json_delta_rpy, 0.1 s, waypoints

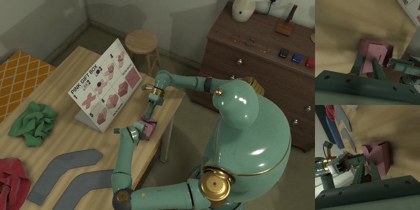R 494 -42 89, -2 83 -56, 1 -56 -83, 17. L 491 40 56, 1 -54 -84, 2 -84 54, 30. Base. Camera 194 560 1226, 21 -51 -84, -90 -44 4

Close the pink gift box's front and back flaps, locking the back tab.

{"right": {"position": {"x": -0.9, "y": 16.6, "z": -9.8}, "rotation": {"roll": -3.6, "pitch": -0.2, "yaw": 0.0}}, "left": {"position": {"x": 0.6, "y": -0.8, "z": -2.8}, "rotation": {"roll": 0.4, "pitch": -0.1, "yaw": -0.1}, "grip": 0.27}, "base": {"forward": 0.7, "left": 0.3, "turn_left": 0.0}}
